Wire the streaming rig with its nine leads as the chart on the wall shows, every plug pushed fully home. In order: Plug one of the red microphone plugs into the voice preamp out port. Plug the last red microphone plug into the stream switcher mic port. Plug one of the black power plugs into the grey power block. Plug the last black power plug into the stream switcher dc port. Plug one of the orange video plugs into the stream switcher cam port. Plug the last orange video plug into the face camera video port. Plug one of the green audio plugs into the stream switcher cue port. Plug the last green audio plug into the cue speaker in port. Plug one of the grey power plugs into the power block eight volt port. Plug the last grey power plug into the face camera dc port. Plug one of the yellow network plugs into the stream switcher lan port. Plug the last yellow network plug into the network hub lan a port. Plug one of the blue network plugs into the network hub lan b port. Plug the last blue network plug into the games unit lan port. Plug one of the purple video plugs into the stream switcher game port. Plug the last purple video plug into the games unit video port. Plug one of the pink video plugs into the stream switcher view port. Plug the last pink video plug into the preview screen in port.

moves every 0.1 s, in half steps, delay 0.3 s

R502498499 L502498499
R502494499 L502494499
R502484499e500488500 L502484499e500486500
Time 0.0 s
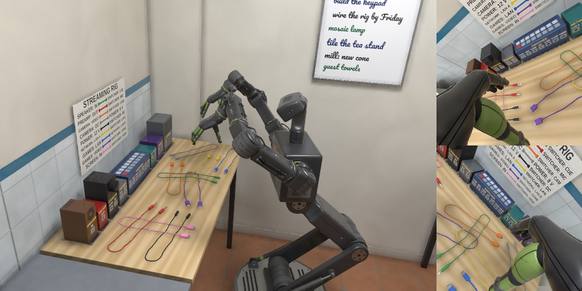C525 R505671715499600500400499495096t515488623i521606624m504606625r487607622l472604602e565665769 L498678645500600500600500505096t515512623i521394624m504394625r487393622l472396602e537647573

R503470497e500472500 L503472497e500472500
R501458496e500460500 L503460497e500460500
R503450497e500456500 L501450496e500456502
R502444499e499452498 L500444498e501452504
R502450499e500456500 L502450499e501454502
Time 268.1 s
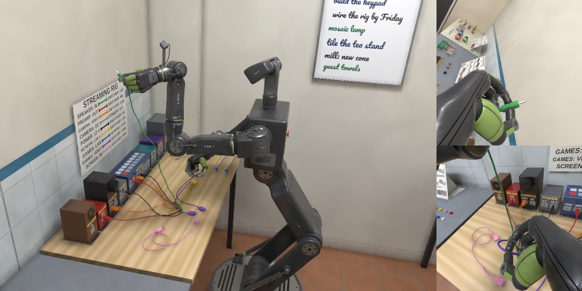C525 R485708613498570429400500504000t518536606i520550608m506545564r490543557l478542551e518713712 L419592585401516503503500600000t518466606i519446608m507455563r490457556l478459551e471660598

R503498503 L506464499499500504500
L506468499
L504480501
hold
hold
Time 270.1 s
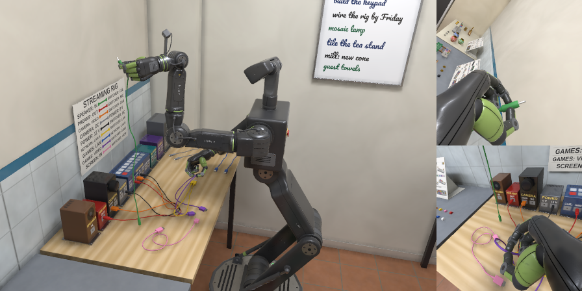C525 R485708613498571429400500504000t518536606i520550608m506545564r490543557l478542551e518713713 L419581584401513504504501600000t518466606i519446608m507455563r490457556l478459551e471651599

hold
hold
hold
hold
hold
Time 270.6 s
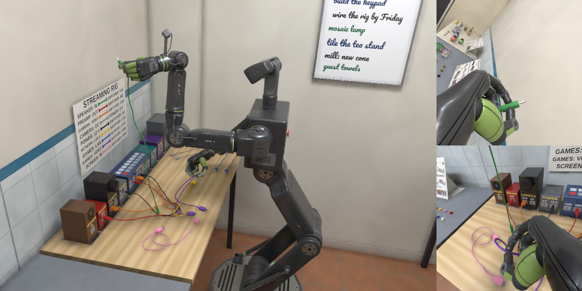C525 R485708613498571429400500504000t518536606i520550608m506545564r490543557l478542551e518713713 L419581584401513504504501600000t518466606i519446608m507455563r490457556l478459551e471651599

hold
hold
hold
hold
hold
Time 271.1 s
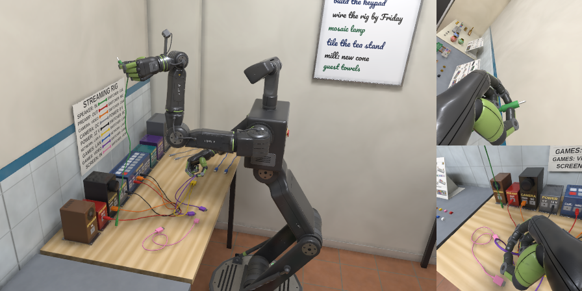C525 R485708613498571429400500504000t518536606i520550608m506545564r490543557l478542551e518713713 L419581584401513504504501600000t518466606i519446608m507455563r490457556l478459551e471651599

hold
hold
hold
hold
hold
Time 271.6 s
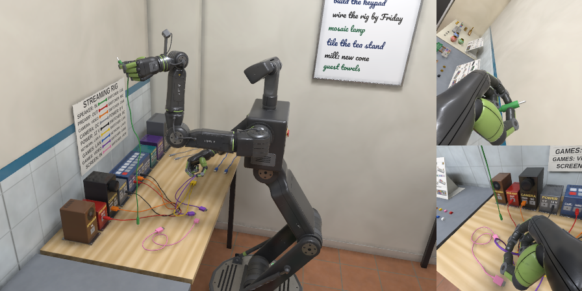C525 R485708613498571429400500504000t518536606i520550608m506545564r490543557l478542551e518713713 L419581584401513504504501600000t518466606i519446608m507455563r490457556l478459551e471651599

hold
hold
hold
hold
hold
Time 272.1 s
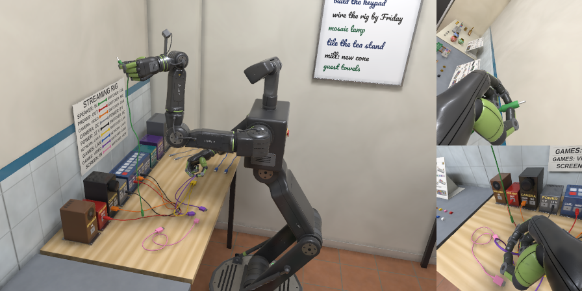C525 R485708613498571429400500504000t518536606i520550608m506545564r490543557l478542551e518713713 L419581584401513504504501600000t518466606i519446608m507455563r490457556l478459551e471651599

hold
hold
hold
hold
hold
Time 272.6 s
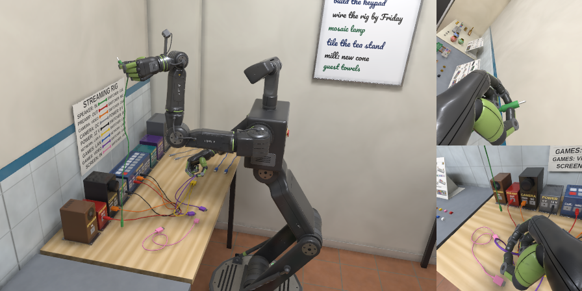C525 R485708613498571429400500504000t518536606i520550608m506545564r490543557l478542551e518713713 L419581584401513504504501600000t518466606i519446608m507455563r490457556l478459551e471651599

hold
hold
hold
hold
hold
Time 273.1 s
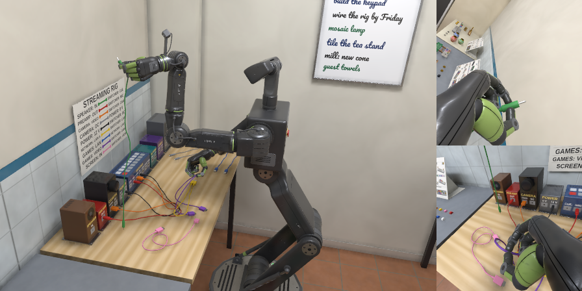C525 R485708613498571429400500504000t518536606i520550608m506545564r490543557l478542551e518713713 L419581584401513504504501600000t518466606i519446608m507455563r490457556l478459551e471651599

hold
hold
hold
hold
hold
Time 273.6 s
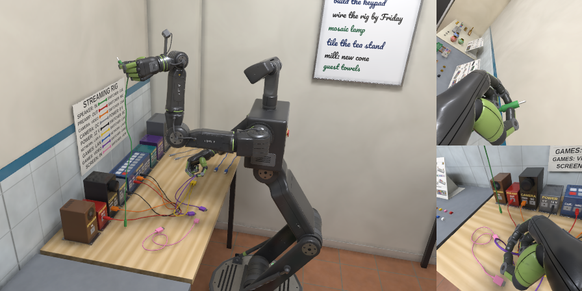C525 R485708613498571429400500504000t518536606i520550608m506545564r490543557l478542551e518713713 L419581584401513504504501600000t518466606i519446608m507455563r490457556l478459551e471651599

hold
hold
hold
hold
hold
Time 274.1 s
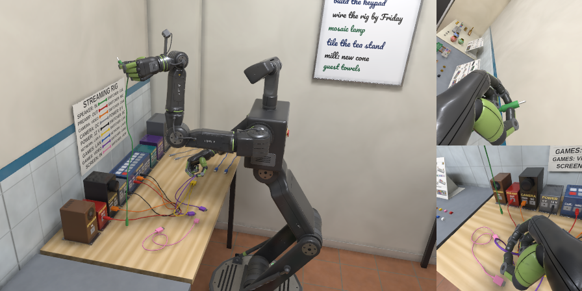C525 R485708613498571429400500504000t518536606i520550608m506545564r490543557l478542551e518713713 L419581584401513504504501600000t518466606i519446608m507455563r490457556l478459551e471651599

hold
hold
hold
hold
hold
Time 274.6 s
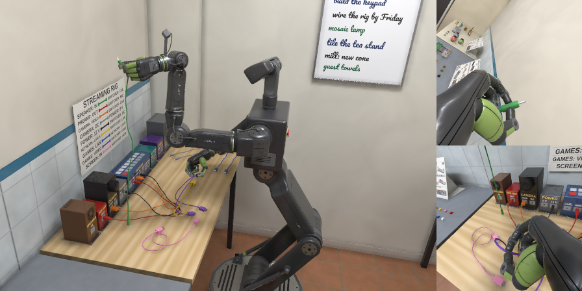C525 R485708613498571429400500504000t518536606i520550608m506545564r490543557l478542551e518713713 L419581584401513504504501600000t518466606i519446608m507455563r490457556l478459551e471651599

hold
hold
hold
hold
hold
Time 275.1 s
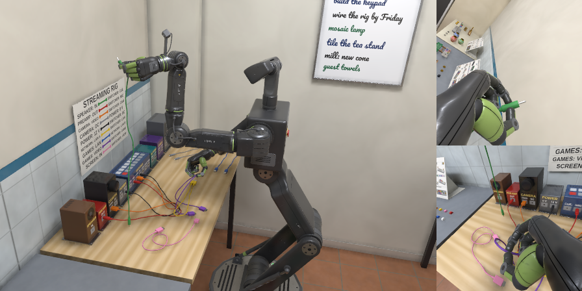C525 R485708613498571429400500504000t518536606i520550608m506545564r490543557l478542551e518713713 L419581584401513504504501600000t518466606i519446608m507455563r490457556l478459551e471651599

hold
hold
hold
hold
hold
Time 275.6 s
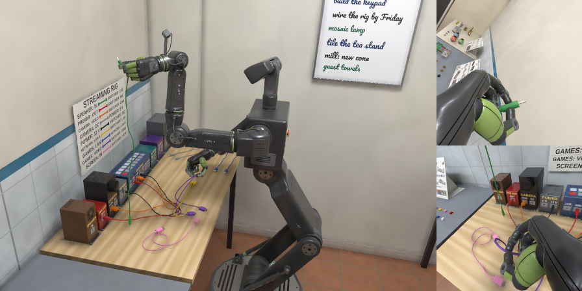C525 R485708613498571429400500504000t518536606i520550608m506545564r490543557l478542551e518713713 L419581584401513504504501600000t518466606i519446608m507455563r490457556l478459551e471651599

hold
hold
hold
hold
hold
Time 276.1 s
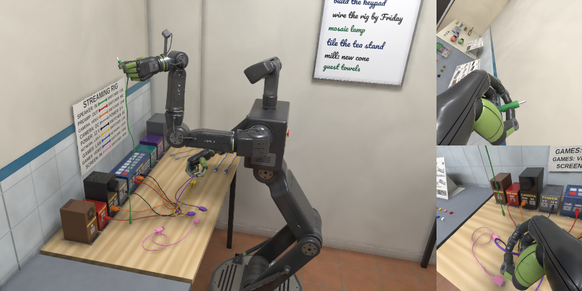C525 R485708613498571429400500504000t518536606i520550608m506545564r490543557l478542551e518713713 L419581584401513504504501600000t518466606i519446608m507455563r490457556l478459551e471651599

hold
hold
hold
hold
hold
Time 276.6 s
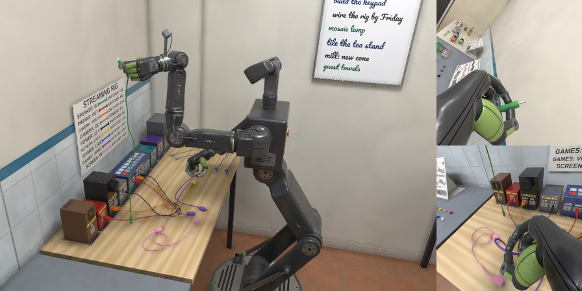C525 R485708613498571429400500504000t518536606i520550608m506545564r490543557l478542551e518713713 L419581584401513504504501600000t518466606i519446608m507455563r490457556l478459551e471651599

hold
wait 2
R492500517504500501500
R482502535508498502500
R472504551512496501500
R466506560515494499500
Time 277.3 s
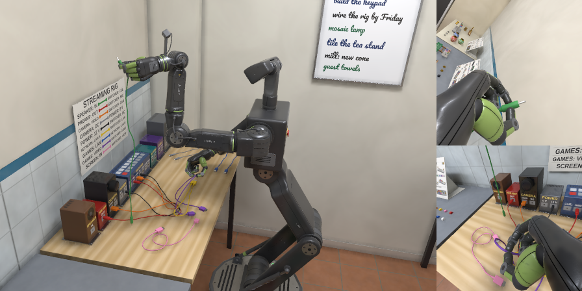C525 R485708613498571429400500504000t518536606i520550608m506545564r490543557l478542551e518713713 L419581584401513504504501600000t518466606i519446608m507455563r490457556l478459551e471651599

R461506563515494499500
R461508563514494501500e491468555
R463510563516494502500
R463514563516494502500
R466520560514492501500
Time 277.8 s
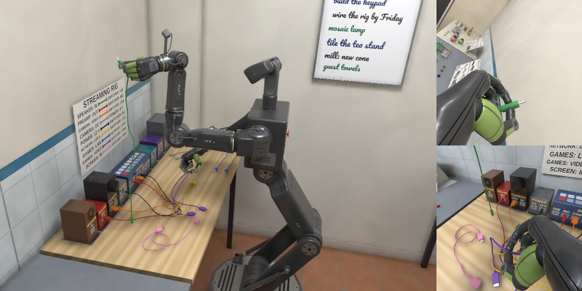C525 R477710626500578437400500500000t518536606i520550608m506545564r490543557l478542551e516708723 L419581584401513504504501600000t518466606i519446608m507455563r490457556l478459551e471651599

R466526558512492501500
R468534556512494501500
R471540553512494501500
R474544551512492501500
R474546549512492501500
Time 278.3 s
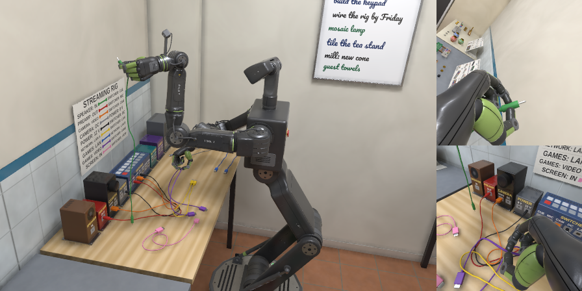C525 R467715643503586448400499493000t518536606i520550608m506545564r490543557l478542551e517702736 L419581584401513504504501600000t518466606i519446608m507455563r490457556l478459551e471651599

R474546549510492502500t500505498i500494496
R475546546508492502500
R476546544508494502500
R478548540508494502500
R481548539506496501500e507496512
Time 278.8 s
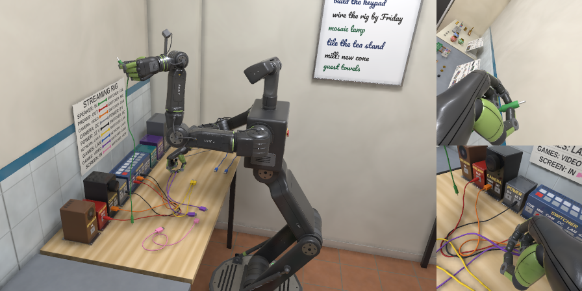C525 R459728657505591458401500486000t518536606i520550608m506545564r490543557l478542551e521700744 L419581584401513504504501600000t518466606i519446608m507455563r490457556l478459551e471651599

R484548535504496501500
R484546533504496501500
R489546528504496501500
R490542524
R491540522501498502500
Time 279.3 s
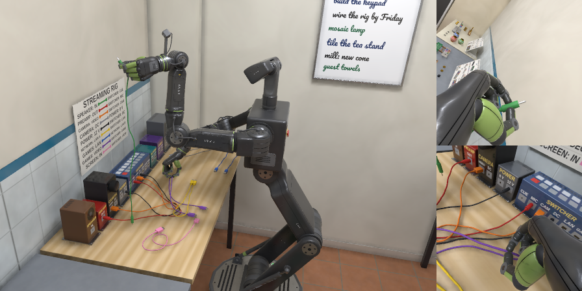C525 R452741668506593464402500481000t518536606i519550608m506545564r490543557l478542551e524700748 L419581584401512504504501600000t518466606i519446608m507455563r490457556l478459551e471651599

R492534517
R495530511
R499526506
R500522502500500500500
R500512500
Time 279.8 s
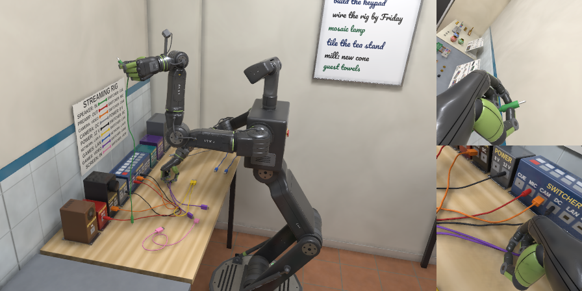C525 R449753674507594466402499479000t518536606i519550608m506545564r490543557l478542551e526702748 L419581584401513504504501600000t518466606i519446608m507455563r490457556l478459551e471651599

hold
Rt500506498i501493496
Rt500507497i502492495m500500499
Rt500508497
Rt500504498i499498497m500500502r500499502l500499501 L502498500502500500500
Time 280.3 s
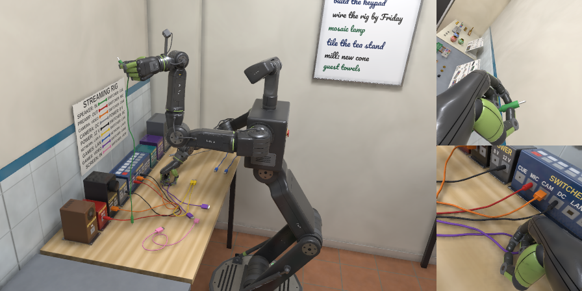C525 R448757675506594466402499478000t518536606i519550608m506545564r490543557l478542551e526703747 L420581584401512504504501600000t518466606i519446608m507455563r490457556l478459551e471651599

R504504501t500497501i499509500m500501505r500497504l501499503
Rt499492501i498516501m500499510r500498508l501497506
Rt499490503i498516502l501498507
Rt499490503i498514502m500498504
Rt499492502i498510501m500500502r500500502
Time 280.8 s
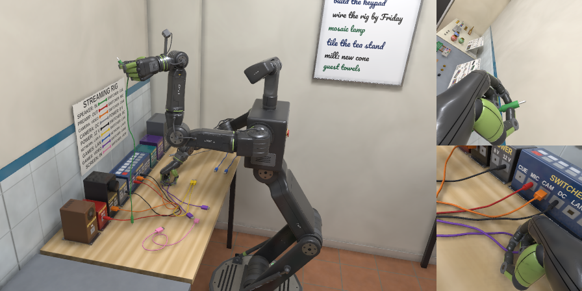C525 R449757675507594466402499478000t518537604i520551606m507545565r490541558l478541552e526703747 L419581584401512504504500600000t518466606i519446608m507455563r490457556l478459551e471651599

Rt499494502
Rt499497501i499503501
R503508503500498498500t500504499i501495499m500500499r500500499l500500499
R501512504501498496500t500508498i501491498m500500497r500500497l500500497
Rt500510497i502489497l501500497
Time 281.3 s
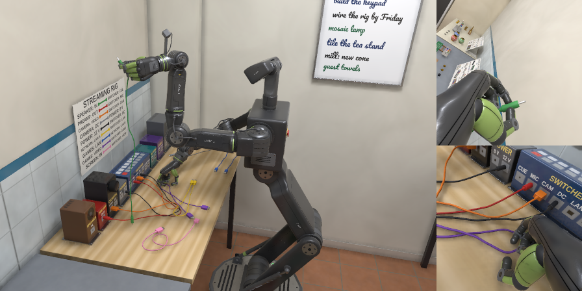C525 R448757675506594466402499479014t518527606i517569607m507544573r490540565l479539559e526703747 L419581584401512504504500600000t518466606i519446608m507455563r490457556l478459551e471651599

Rm500500497r500500497
R503498503m500500497r500500497l501501498
R505482503t500501501i500500501m500500497l500500498
R505466503500502500500t499499502i499501502m500500497r500500497l500500498
R505454505498504500500t499491503i498507504m500500506r500500505l500500504
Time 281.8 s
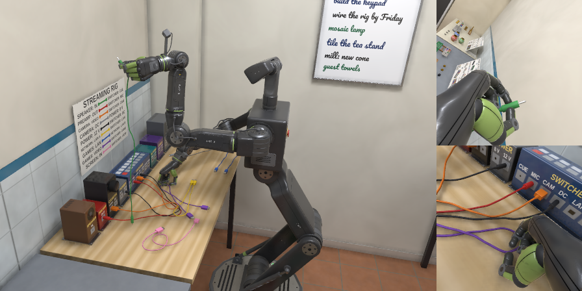C525 R448757675508594467403500478000t519536603i519559604m507544570r490540562l479539556e525703747 L419581584401512504504500600000t518466606i519446608m507455563r490457556l478459551e471651599

R508446510496508499500t499493502m500500506l500500505
R509442512496510499500t499493502m500500506r499501504e503478523
R507448512496510499500t500497501r499500502
R506460510498506500500r500500501
R505478505 Lt503482490i504519486
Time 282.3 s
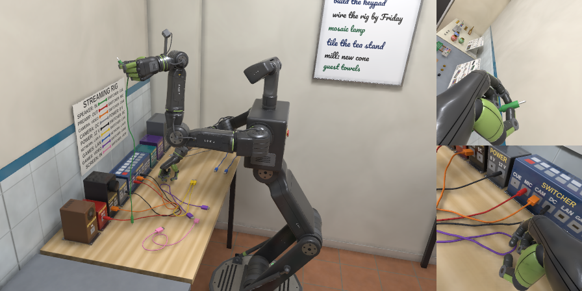C525 R449749677507593465402501481008t518531606i518564608m507543572r491540564l479539558e526700750 L419581584401512504504500600000t518466606i519446608m507455563r490457556l478459551e471651599

R504492501500502500500
hold
hold
R507488512498504500500 L496500483500502502500
R512478527498510500500 L488502462499504504500
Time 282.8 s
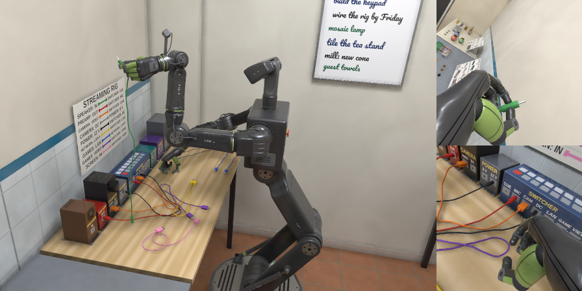C525 R450741679506593463401501486011t517528606i517565608m507543574r490540566l479539559e527697753 L419581584401512504504500600000t518466607i519446608m507455563r490457556l478459551e471651599

R518468545498518501500 L479506442500508508500
R524460557496526501500 L474506428502510511500e501526453
R529452570494530501500 L471508421502510511500
R532450575494532499500 L475510420502510511500
R531452579496532499500 L484524427502514511500
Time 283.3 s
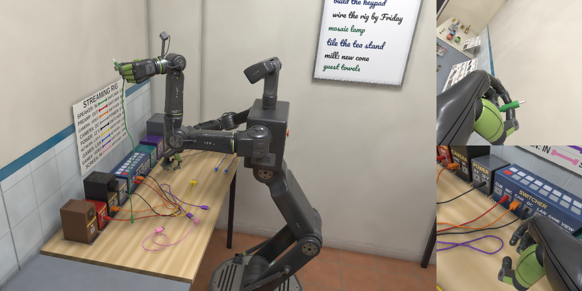C525 R452737684503592462400500494011t517528606i517565608m507543574r490540566l479539559e531696758 L416582577401509507507500600000t518466607i519446608m507455563r490457556l478459551e470654595

R531456579496532501500 L498538436501514513500
R531460579494534501500 L521554454503514513500
R531464579494534501500e557464536 L537562472503514513500
R530468573496530501500e554460533 L546564486501514513500
R526474564497526503500e548468523 L548566495502512511500
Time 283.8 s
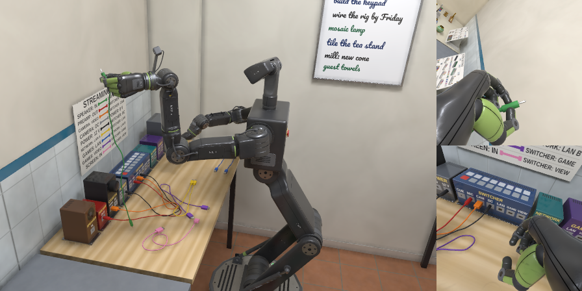C525 R459724704490590458403500523011t517528606i517565608m507543574r490540566l479539559e546690770 L410587558402500518518500598000t518466607i519446608m507455563r490457556l478459551e472663583

R520480548498520501500 L546572506501508504500
R513486532498514501500 L541576520500504498500e529576507
R507492516 L530578540498498489500
L522578556494492480500
L517576570494488474500
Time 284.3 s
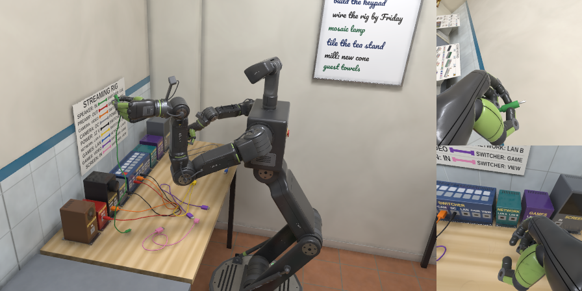C525 R466717722477588458412500548011t517528606i517565608m507543574r490540566l479539559e560681777 L422605555405490529529501596000t518466607i519446608m507455563r490457556l478459551e477685581

L516574572494488472500
L516574573494488472500e520534529
L514574571494488472500e520532527
R502498499 L515576569496490474500e523534532
L517576570495494478500e527538533
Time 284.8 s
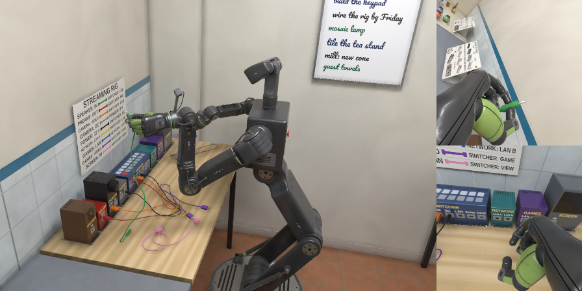C525 R466716724476588458413500550011t517528606i517565608m507543574r490540566l479539559e561681778 L427627570403507522523500597000t518466607i519446608m507455563r490457556l478459551e484700588

L519574570496500481500e534540532
L519574570498504483500e538542529
L519574570499506485500e545544527
L518570564499506487500e544542523
L512542538
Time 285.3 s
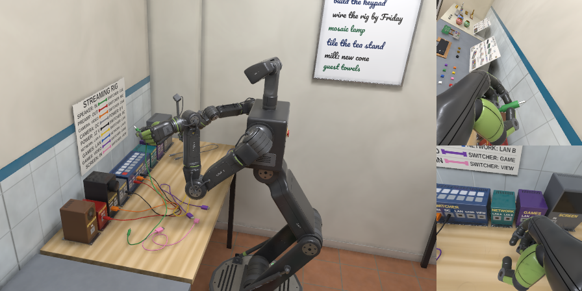C525 R466716724476588458413500550011t517528606i517565608m507543574r490540566l479539559e561680778 L432648589405529514515501599000t518466607i519446608m507455563r490457556l478459551e491710596

L504514511
L500500498500502500500
hold
hold
hold
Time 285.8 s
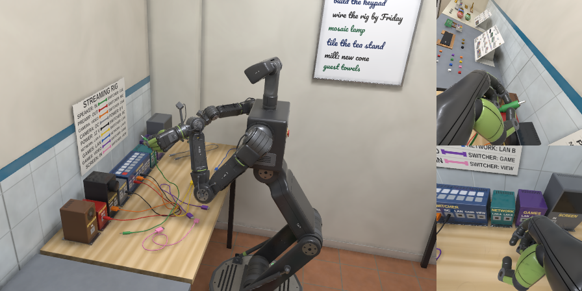C525 R466716725476588458413500550011t517528606i517565608m507543574r490540566l479539559e561680778 L435663602409537517518500598000t518466607i519446608m507455563r490457556l478459551e500718601

L501498496
R503498497 L499498494
hold
hold
hold
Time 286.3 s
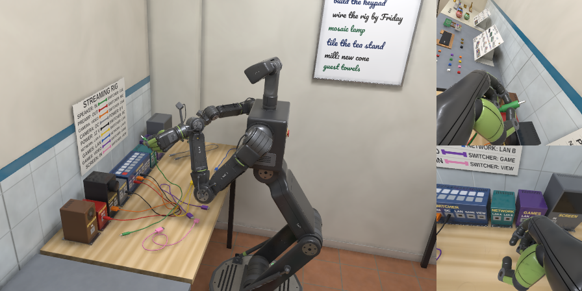C525 R466716724476588458413500550011t517528606i517565608m507543574r490540566l479539559e561680778 L435663602409537518519500598000t518466607i519446608m507455563r490457556l478459551e500718601

hold
hold
hold
hold
L508530527499504494500
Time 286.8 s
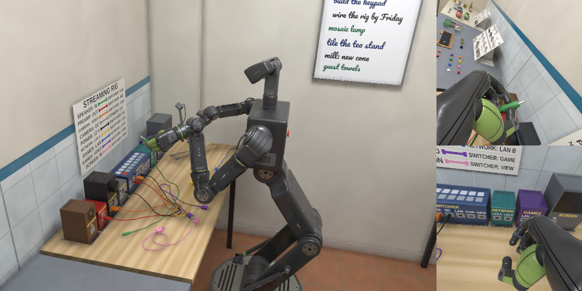C525 R466716724476588458413500550011t517528606i517565608m507543574r490540566l479539559e561681778 L435663602409537518519500598000t518466607i519446608m507455563r490457556l478459551e500718601

L516562557498506489500
L521576570497506487500
L521574570497506487500e550530516
L517576570497506487500e548526513
L513576569498504489500e545522517
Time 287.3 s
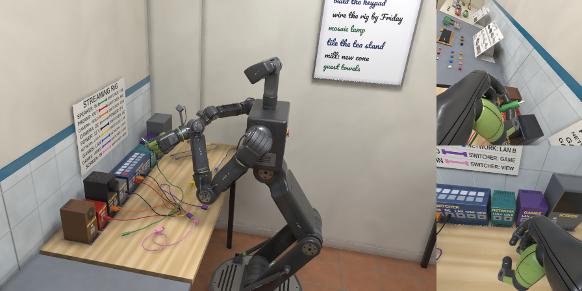C525 R466716724476588458413500550011t517528606i517565608m507543574r490540566l479539559e561681778 L436669608411540520522500598000t518466607i519446608m507455563r490457556l478459551e504721603

L508576570498500489500e534516512
L506574571498500489500e518508504
L507574569498498491500e508504502
L507576569498498489500e501500504
L505578569499498487500e492496508
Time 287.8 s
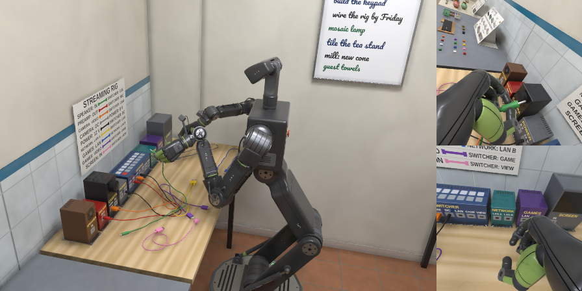C525 R467716724476588458413500550011t517528606i517565608m507543574r490540566l479539559e561681778 L440691628416550521525501597000t518466607i519446608m507455563r490457556l478459551e516728607

L499576566501500486500e480488506
L491574549505500479500e475486509
L481572530509500471500e473484508
R501498496 L473562512512502466500e472486506
L470550497514504464500e475486502
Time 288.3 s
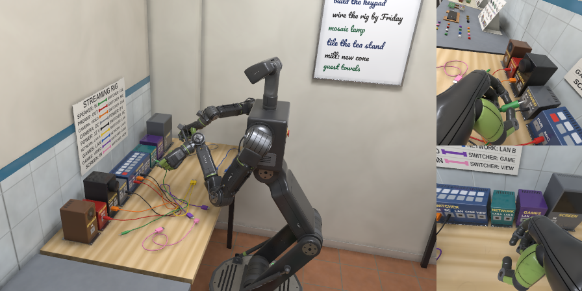C525 R466716724476588458413500550011t517528606i517565608m507543574r490540566l479539559e561681778 L441712647421559519523500597000t518466607i519446608m507455563r490457556l478459551e516727608

L469546493514506464500e471484493
L469544493514506464500e469482493
L467544490514506466500e476484498
L467546492514508466500e481484504
L462548495512508474500e480484508
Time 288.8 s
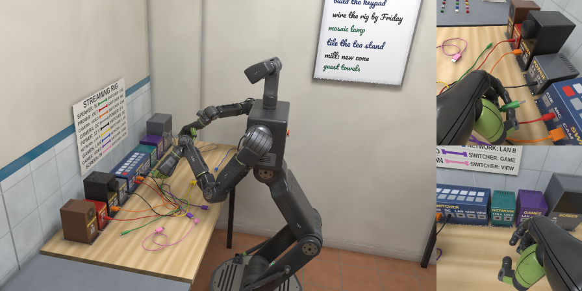C525 R466716724476588458413500550011t517528606i517565608m507543574r490540566l479539559e561681778 L434729651442577527522483596000t518466607i519446608m507455563r490457556l478459551e509723609

L459546499508506481500e479484510
L465538502504502491500e481484510
L472526504
L485512503
L496502499
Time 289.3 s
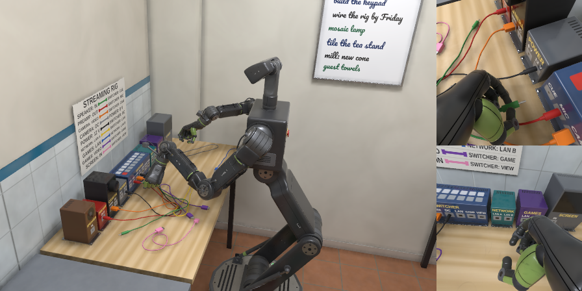C525 R466716724476588458413500550011t517528606i517565608m507543574r490540566l479539559e561681778 L425743650466586538520467592000t518466607i519446608m507455563r490457556l478459551e503719610

hold
L503498497
L500500498
L489500502502498500500e486490497
L479502503e477482495
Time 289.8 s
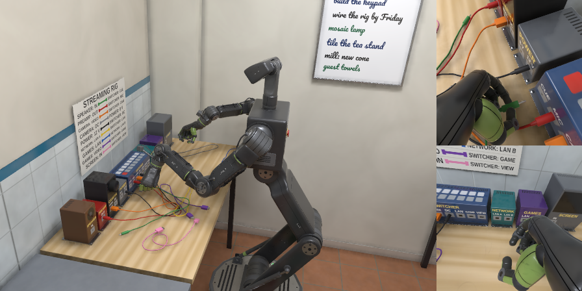C525 R466716724476588458413500550011t517528606i517565608m507543574r490540566l479539559e561681778 L421747651467586538520467592000t518466607i519446608m507455563r490457556l478459551e501717611

L475502502501496502500e477480501
L479502501501496502500
L483500502
L485500501
L487496503
